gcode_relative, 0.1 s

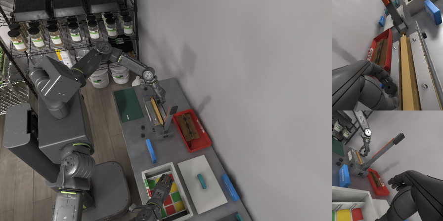R 364 -339 1042, 31 33 -89, 61 65 45, 81, tips 13 -11 103, 18 89 104, 3 89 105, -11 90 102, -24 88 86. L 551 213 933, 0 2 -100, -51 86 2, 30, tips 13 -19 104, 20 -61 105, 5 -62 105, -8 -33 51, -18 -33 47. Base. Camera 233 -575 1978, 26 54 -80, 93 -35 7

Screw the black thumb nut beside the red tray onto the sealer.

T1 G91 G1 X0.4 Y-0.3 Z-0.2
T2 G91 G1 X-0.1 Y-0.6 Z-0.2 A0.0 B0.4 C7.4 S30.9
